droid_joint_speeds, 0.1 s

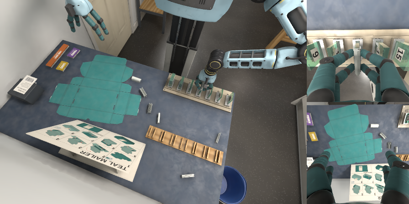R joints 92 93 -79 132 99 -100 -50, 332 -340 410, 0 0 -100, 0 100 0, 112, tips 19 -66 131, 19 66 131, -19 66 131, -19 -66 131. L joints 56 59 -119 132 -148 66 0, 202 196 99, 0 2 -100, -2 -100 -2, 8, tips 19 11 130, 19 -14 130, -19 -12 131, -19 12 131. Torso joints 882. Base. Camera 736 78 830, -41 -14 -90, -35 94 2

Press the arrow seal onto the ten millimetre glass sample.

[0.00, 0.00, 0.00, 0.00, 0.00, 0.00, 0.00, 0.00, 0.000, 0.000, 0.000, 0.000, 0.000, 0.000, 0.000, 0.000, 0.000, 0.000, 0.000, 0.000, -0.06, -0.03, -0.02, -0.11, -0.05, -0.08, 0.00, 1.00, 0.000, 0.000, 0.000, 0.000, 0.000, 0.000, 0.000, 0.000, 0.000, 0.000, 0.000, 0.000, 0.000, 0.000, 0.000, 0.00]
